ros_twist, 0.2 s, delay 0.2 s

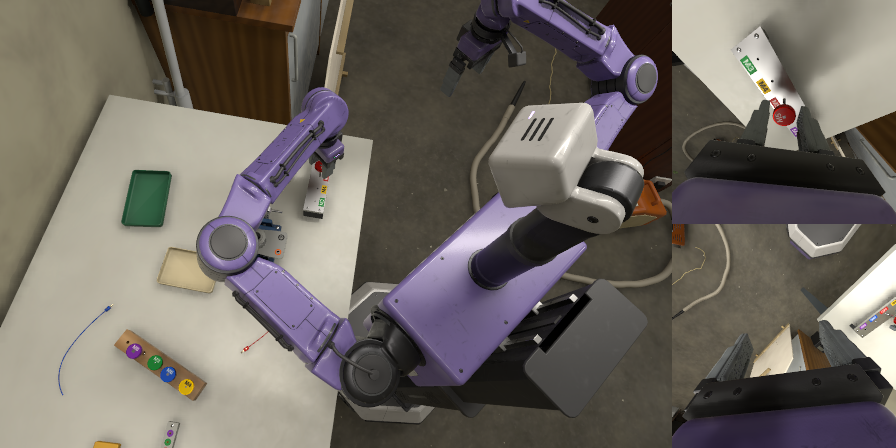R 367 -337 269, 0 0 -100, 0 100 0, 94. L 470 -19 92, 0 0 -100, 100 -3 0, 40. Base. Camera 110 334 949, 24 -30 -92, -66 -75 7

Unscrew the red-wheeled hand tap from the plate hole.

right_twist: {linear: {x: 0.000, y: 0.000, z: 0.000}, angular: {x: 0.00, y: 0.00, z: 0.00}}
right_gripper: {position: 0.094}
left_twist: {linear: {x: -0.002, y: 0.000, z: 0.003}, angular: {x: 0.02, y: -0.02, z: -2.09}}
left_gripper: {position: 0.040}
cmd_vel: {linear: {x: 0.000, y: 0.000}, angular: {z: 0.00}}
